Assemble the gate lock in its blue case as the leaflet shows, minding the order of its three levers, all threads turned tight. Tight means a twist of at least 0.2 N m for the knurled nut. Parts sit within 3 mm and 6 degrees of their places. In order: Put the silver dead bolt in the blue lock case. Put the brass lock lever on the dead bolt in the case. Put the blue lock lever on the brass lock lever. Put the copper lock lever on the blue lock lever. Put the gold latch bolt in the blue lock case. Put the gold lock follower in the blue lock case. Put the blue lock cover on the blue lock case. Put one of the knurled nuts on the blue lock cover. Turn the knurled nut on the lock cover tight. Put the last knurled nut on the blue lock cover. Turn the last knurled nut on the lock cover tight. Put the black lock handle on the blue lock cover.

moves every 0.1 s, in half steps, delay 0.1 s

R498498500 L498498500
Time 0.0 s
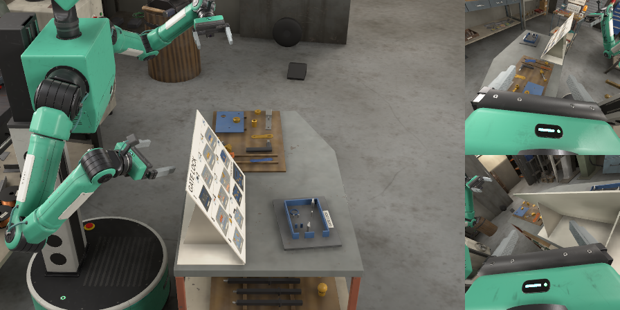C534 R447725590564534569563528428110e348773563 L481709748522537410403504478110e402744831

E508500
E530499
E560497
E593496
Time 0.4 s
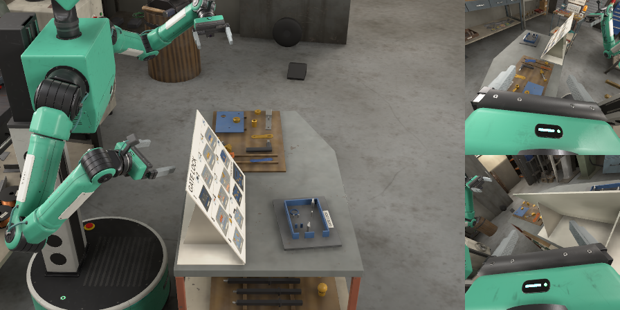C534 R447725590564534569563528428110e348773563 L481709748522537410403504478110e402744831

E620495
E640494
E648493
E646494
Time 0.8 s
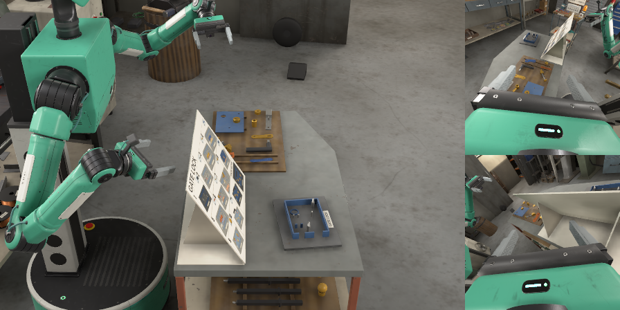C534 R447725590564534569563528428110e348773563 L481709748522537410403504478110e402744831

E633494
E610495
E578497
E544498
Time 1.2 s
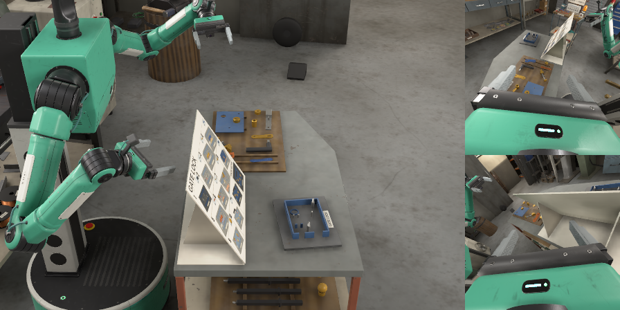C534 R447725590564534569563528428110e348773562 L481709748522537410403504478110e402744831

hold
hold
hold
hold
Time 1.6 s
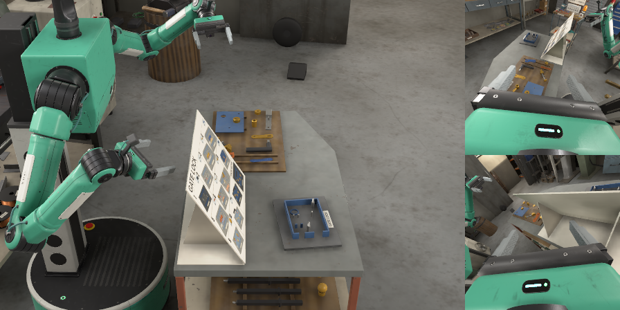C534 R447725590564534569563528428110e348773562 L481709748522537410403504478110e402744831

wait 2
E497500
E484500
E460500
E431500
E402500
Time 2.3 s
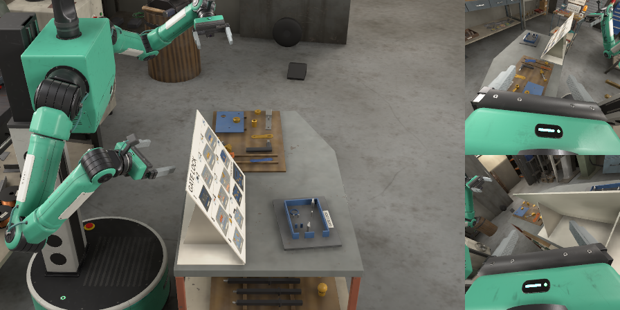C534 R447725590564534569563528428110e348773563 L481709748522537410403504478110e402744831

E377500
E358500
E344500
E337500
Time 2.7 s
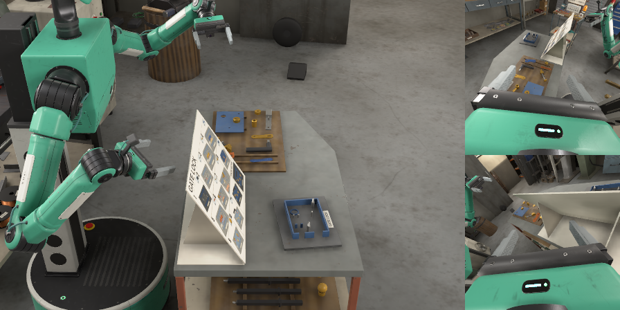C534 R447725590564534569563528428110e348773563 L481709748522537410403504478110e402744831

E337500
E345500
E361500
E382500
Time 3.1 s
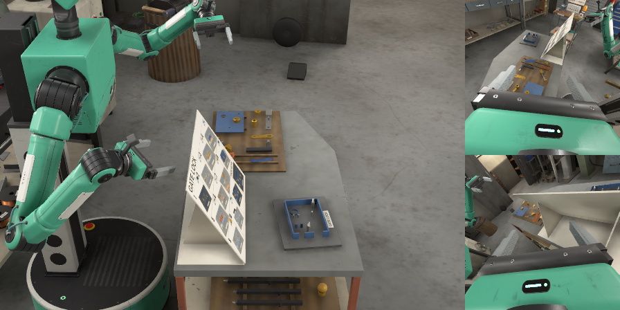C534 R447725590564534569563528428110e348773563 L481709748522537410403504478110e402744831

E408500
E439500
hold
hold
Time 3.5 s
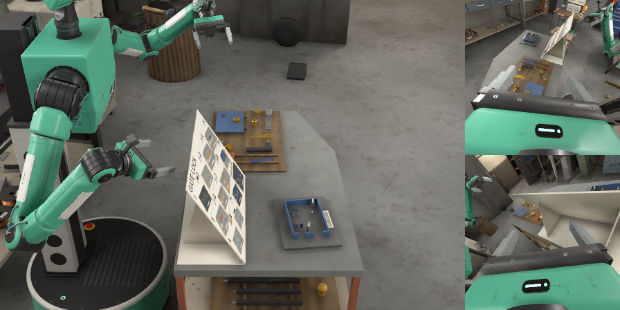C534 R447725590564534569563528428110e348773563 L481709748522537410403504478110e402744831

hold
hold
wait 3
R497496500 L497496500
R497488500e500488500 L497486500e502488499
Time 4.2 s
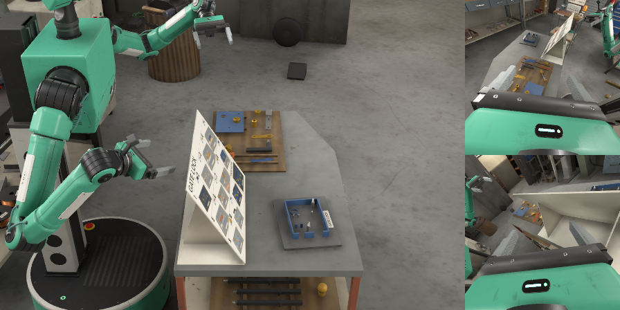C534 R447725590564534569563528428110e348773563 L481709748522537410403504478110e402744831

R497474500e500474500 L497474500e500474500
R497462500e502462499 L497462500e502464499
R497452500e505456494 L497452500e504458499
R499448498e507454492 L497448500e506454501
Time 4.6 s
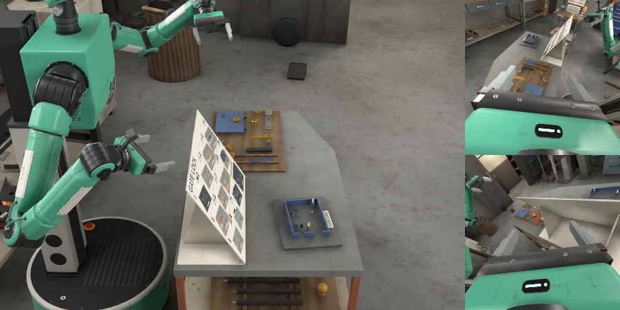C534 R447720590564534569563528428110e348768562 L481703748522537410403504478110e402739831

R499454498e503458498 L497454500e503456500
R497458500e502458499 L497456500e503458500
R498462501e498462501 L497460500e502462499
R498462501e500462503 L498462501e500462500
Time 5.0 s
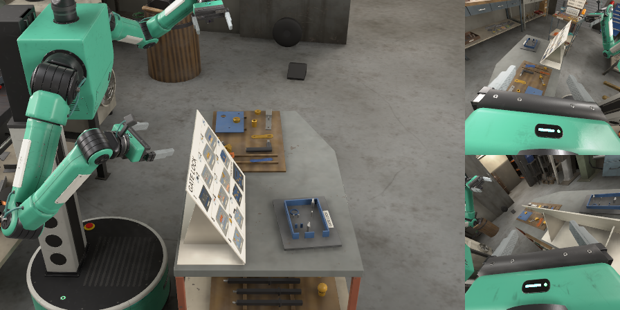C534 R447709590564534569563528428110e349758561 L481693748522537410403504478110e403729831

R497458500e500460500 L497460500e502460499
R497456500e502458499 L497456500e502458499
R497458500e500458500 L497458500e502460499
R497460500e500460500 L497458500e502460499
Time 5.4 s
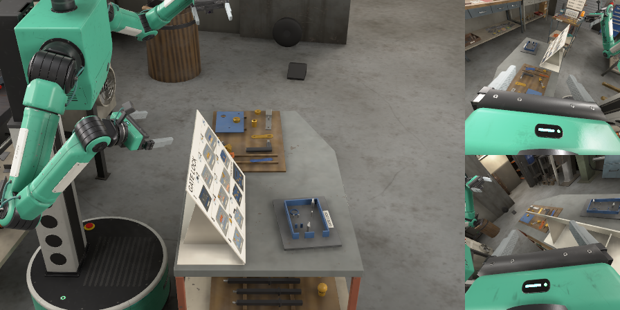C534 R447700590564534569563528428110e349749561 L481684748522537410403504478110e403720831

R497460500e500462500 L497460500e500462500
R497468500e496464505 L497468500e497464500
R497482500e495474509 L497482500e496476498
hold
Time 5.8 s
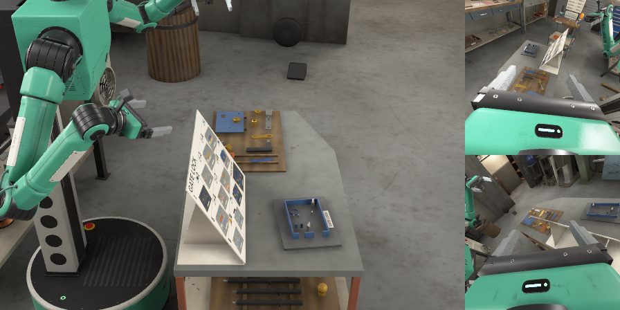C534 R447692590564534569563528428110e348741562 L481676748522537410403504478110e403711831

hold
L500496500
hold
hold
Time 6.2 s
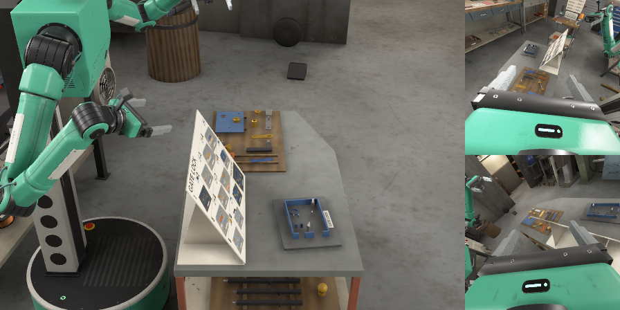C534 R447692590564534569563528428110e348740563 L481675748522537410403504478110e402710830

B500499501
B499497502
R499498498 B497493505
L496498498 B495489509
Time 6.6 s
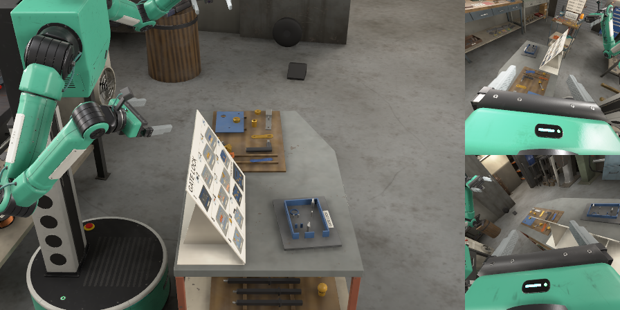C534 R447692590564534569564528428110e348740562 L481675748522537410403504478110e402710830

B493485512
B492481514
B491477517
B489473520
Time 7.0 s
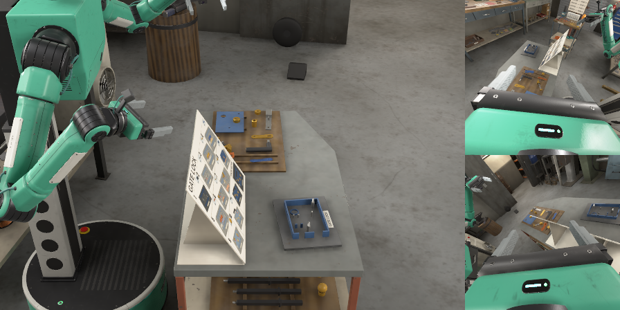C534 R447691587561534571566527430110e349740556 L476675747525537411403504474110e393710825

B488469523
B487466525
B485463528
B483459531
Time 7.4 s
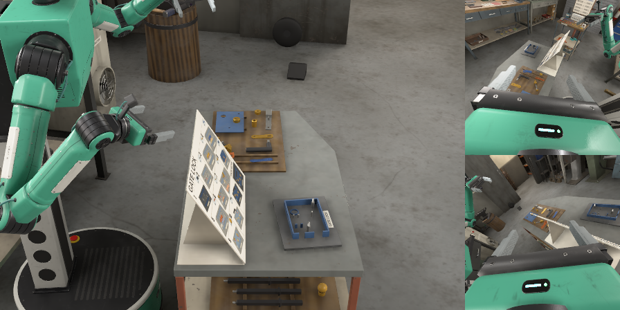C534 R448691580556534575571528435110e353740542 L466675741531537412405504468110e378710814

B483456533
B482453535
B481450537
B479447540
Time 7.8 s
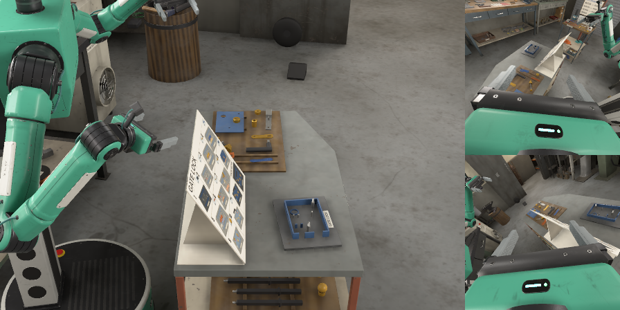C534 R451691571548534581577528442110e359740523 L451675733540537416409504458110e357710797

B479444542
B478442543
B477440544
B476438546
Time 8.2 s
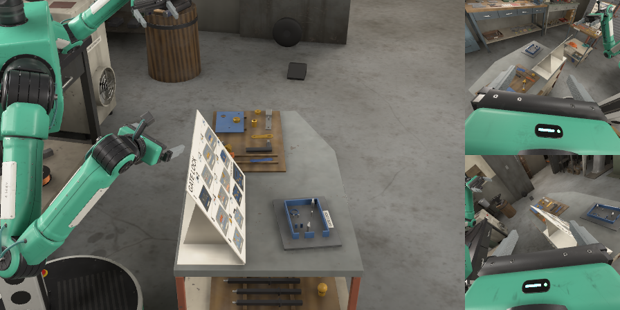C534 R455691560537534586584528453110e370740501 L435675721551537422415504447110e333710772

B476436548
B476435549
B475434549
B475433550
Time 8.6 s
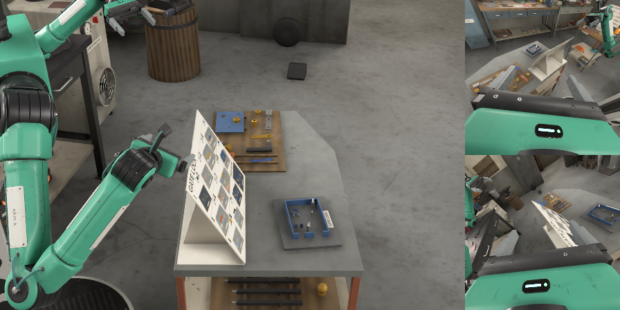C534 R461691548524534591590528466110e387740477 L418675704562537430424504435110e310710740

B475432551
B474431551
B474431551
B474430552
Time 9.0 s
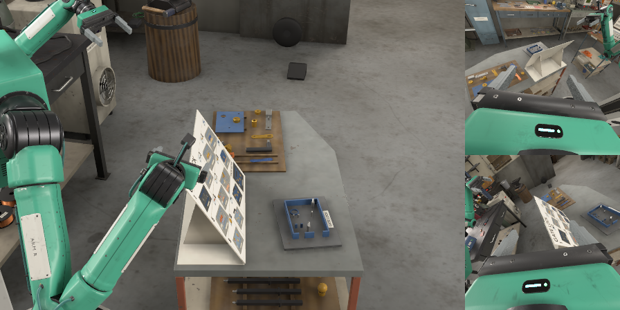C534 R470692536510534593594528480110e407740454 L403675683572537441435504424110e291710702

B474431551
B475432551
B475432551
B475433550
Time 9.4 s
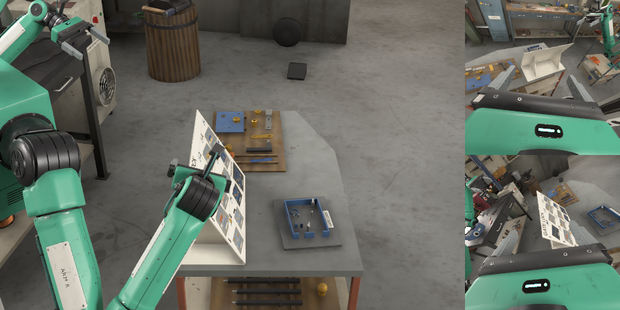C534 R481691525495534594596528495110e432740435 L391675660580537453448504415110e277710661

B475433549
B476435548
B476437547
B477439546
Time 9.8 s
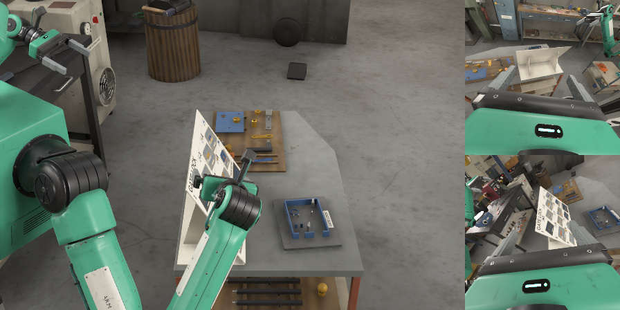C534 R493692517481534592596528510110e459740420 L384675636586537466462504408110e271710620

B478440545
B478443543
B479445541
B480448538
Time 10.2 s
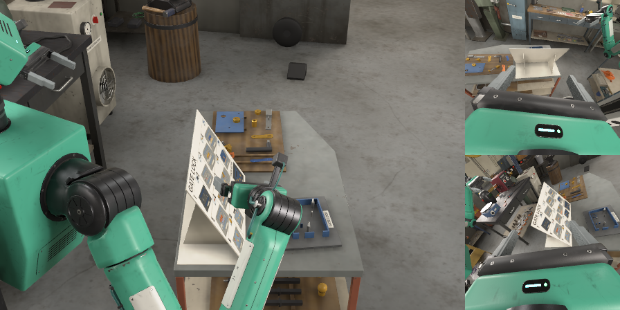C534 R504692512469534589594528522110e484740411 L380675617590537477473504404110e271710582

B481450537
B482454535
B483457532
B484460530
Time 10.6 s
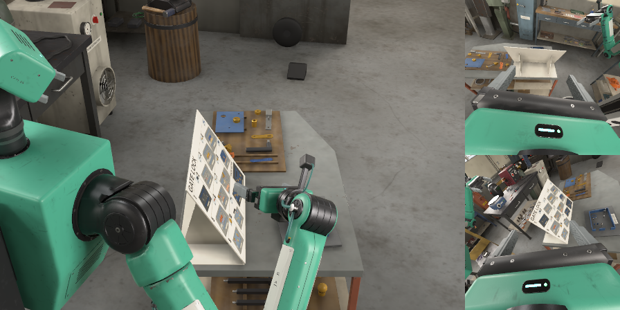C534 R516692508458534584590528534110e506740405 L380675596592537489486504401110e274710551

B485463528
B487467525
B488470522
B489474519
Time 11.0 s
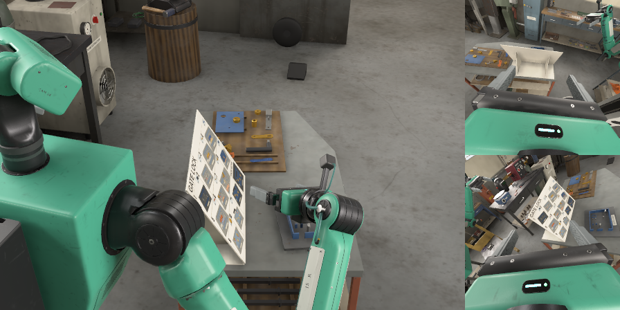C534 R523692506451534580587528541110e523740403 L380675582593537497495504400110e280710528

B491478517
B493482514
B494486511
B496490507
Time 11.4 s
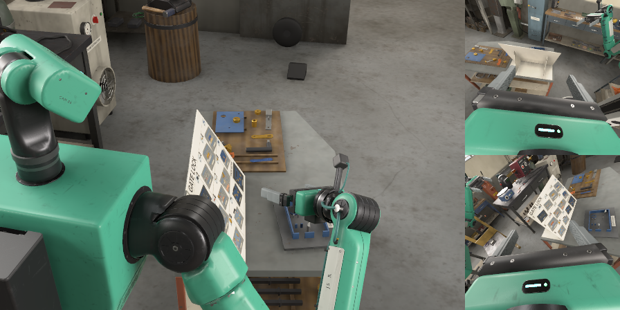C534 R528692505447534577584528546110e533740402 L381675573593537502500504400110e284710514

B498494505
B499497502
B499497502
B498494504
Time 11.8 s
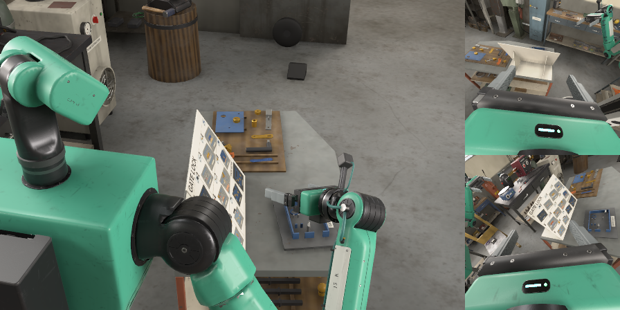C534 R530692505445534576584528547110e537740402 L382675571593537503502504400110e285710510

B497489507
B496485509
B495480512
B494476516
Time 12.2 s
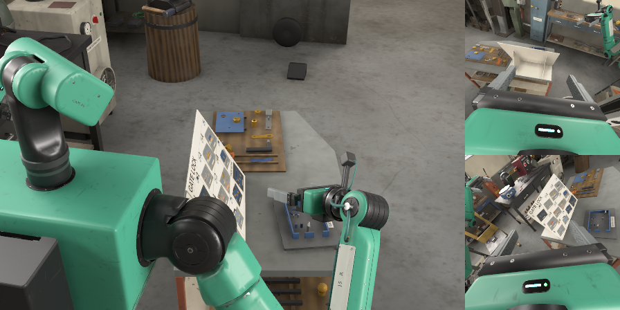C534 R532691505444534575583527549110e541740402 L383675568593537505504504400110e288710505

B492472519
B491467521
B491463523
B490460526
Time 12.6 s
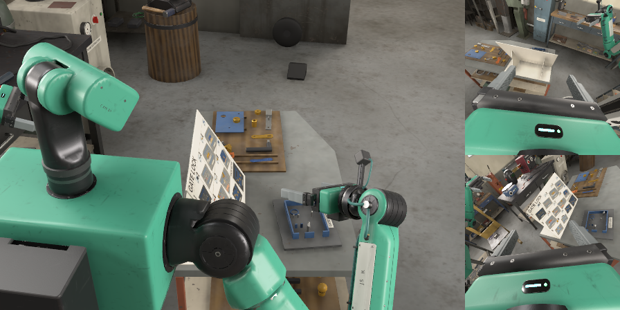C534 R539691505440534572580527554110e554740403 L386675560592537510509504401110e295710492

B489456528
B488452530
B487449533
B487446535
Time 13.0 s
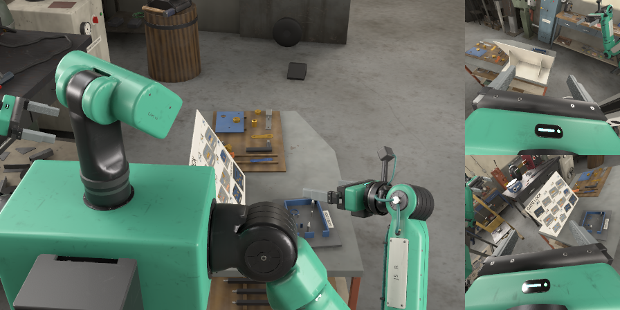C534 R550691507434534567575528560110e574740406 L394675548591537518518504402110e309710472

B486443536
B485440538
B485438540
B485436541
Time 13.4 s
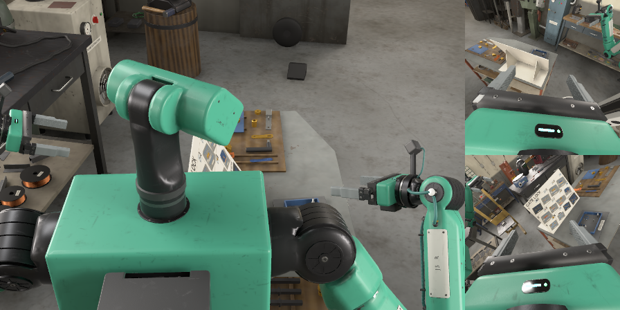C534 R565691510427534559568528568110e599740413 L404675533589537528529504404110e328710448

B484434542
B484432544
B484431544
B484429545
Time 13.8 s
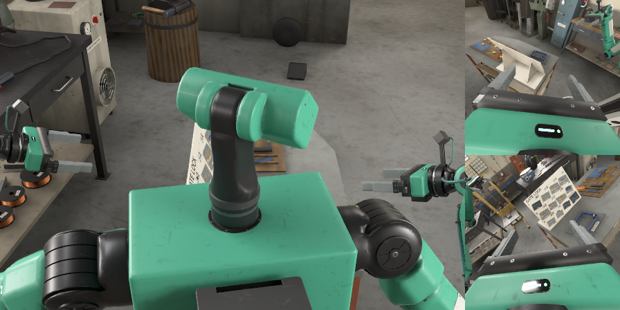C534 R581691515420534549558528577110e628740424 L419675517584537540541504409110e354710423

B483428545
B483429545
B483429546
B483429546
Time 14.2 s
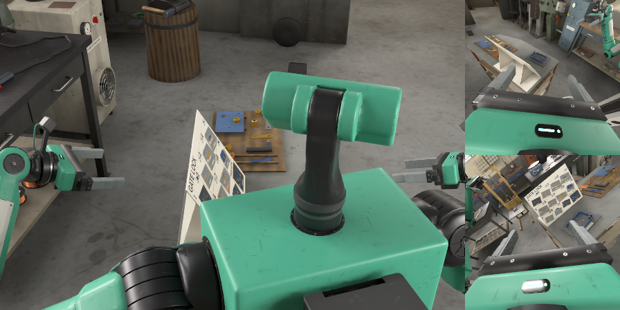C534 R598692524414534537547528584110e657740439 L437675503578537551553504416110e386710401

B484429545
B484429545
B484430545
B484432544
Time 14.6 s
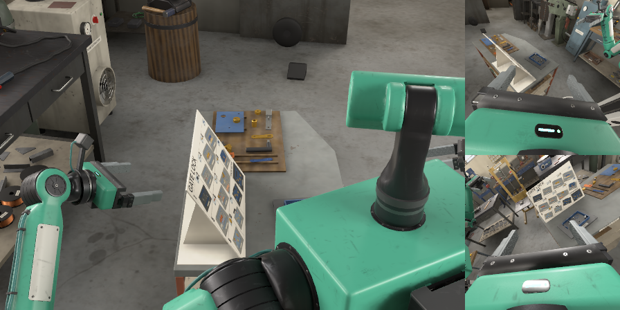C534 R612691534409534524535528590110e683740459 L456675491570537562565504424110e420710383

B484434542
B484435541
B485437540
B486440539
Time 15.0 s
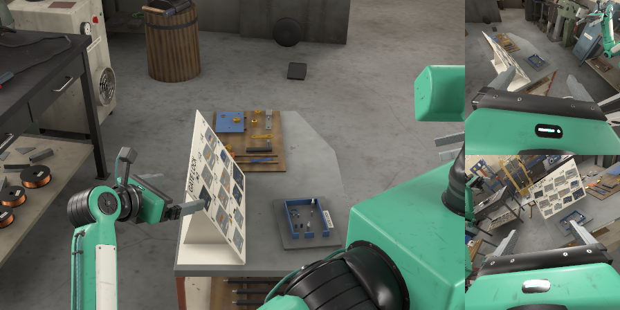C534 R625692546407534512522528594110e705740481 L476675482561537570574504433110e455710371

B486442537
B486445535
B487449533
B488452531
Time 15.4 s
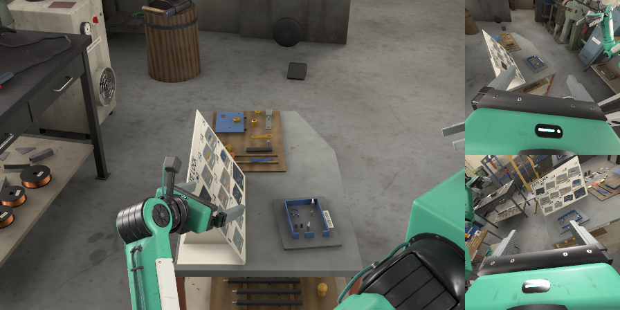C534 R635692558406534501511528595110e721740502 L494675477552537577582504442110e486710364

B489455529
B490458526
B490462524
B491466522
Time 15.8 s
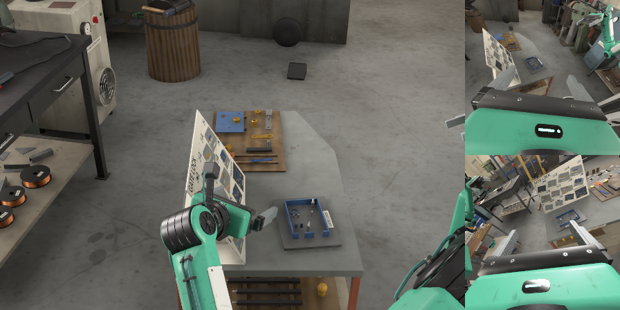C534 R641692568406534493503528596110e733740520 L508675475545537581586504450110e510710361

B493471519
B494475516
B494479513
B495483511
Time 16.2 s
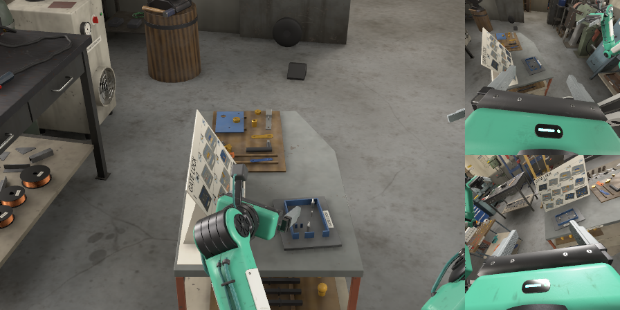C534 R645692574407534487497528596110e739740533 L518675474540537584589504455110e527710360

B497488508
B498493505
hold
B500497502
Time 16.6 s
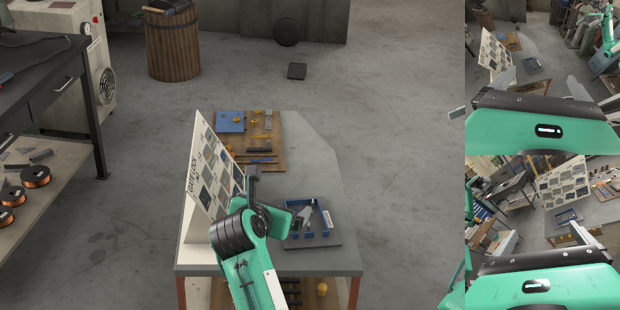C534 R647692577407534485494528596110e742740538 L523675474538537585590504457110e534710360

B501492506
B501485510
B502479514
B503473518
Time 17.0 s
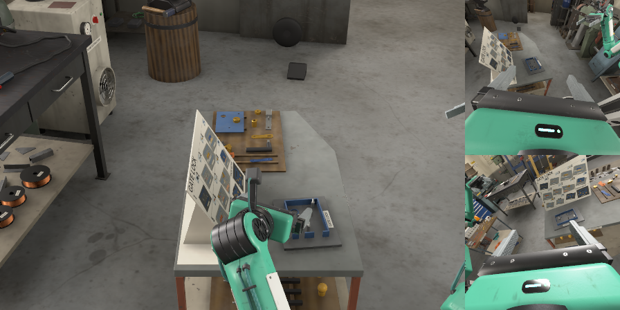C534 R646691579408534483493527596110e742740542 L523675473537537586591504459110e538710360

B503467523
B504462527
B505457530
B505452533
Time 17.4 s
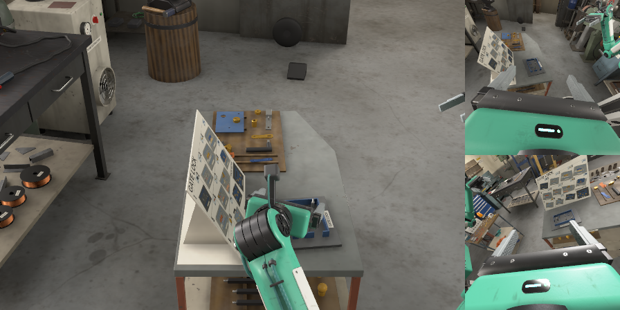C534 R645691590409534477486528595110e743740559 L530675476531537588594504465110e552710364

B505447536
B506443539
B507440542
B508436545
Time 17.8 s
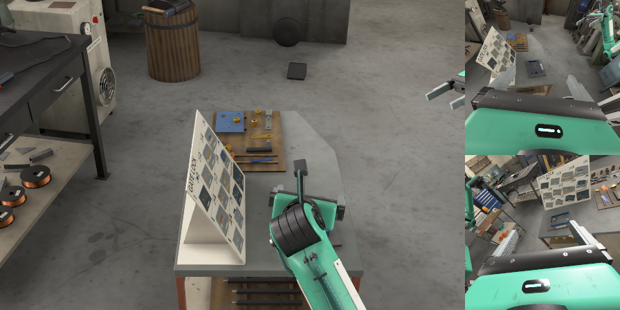C534 R641691607412534467476528593110e743740587 L540675481521537591597504476110e574710372

B508434546
B508432547
B509430548
B509429549
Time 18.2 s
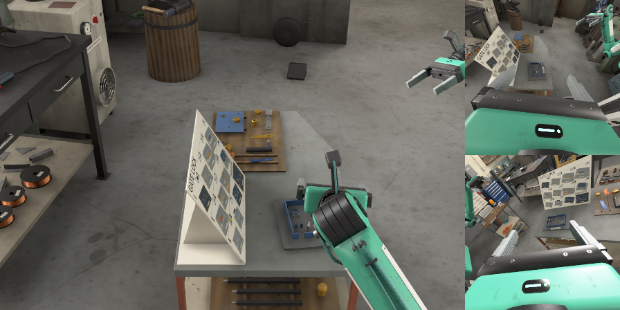C534 R634692628418534455463528589110e737740623 L551675489508537593599504490110e600710386

B508430549
B509429549
B509430549
B508431548
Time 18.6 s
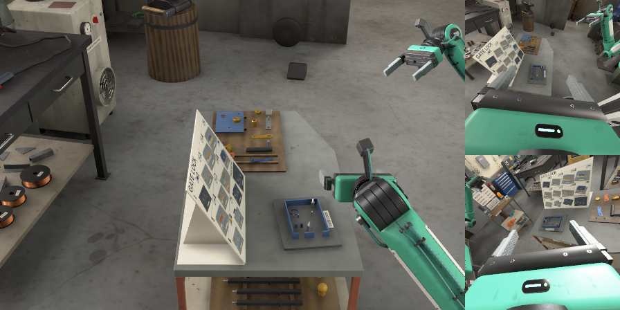C534 R623691649425534443450528582110e725740660 L562675499494537593600504505110e626710404

B508433546
B508435545
B507439543
B507442541
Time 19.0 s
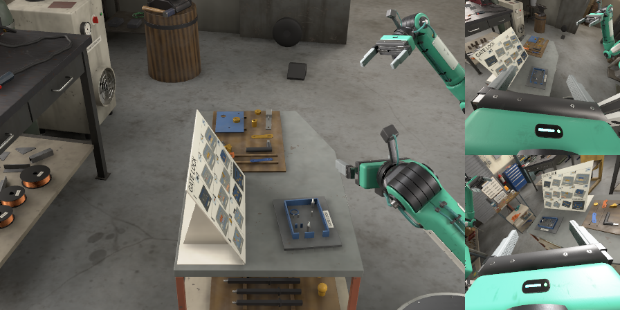C534 R609692667435534432438528574110e709740692 L571675510480537591598504520110e648710426

B506445538
B505450534
B505454532
B505459528
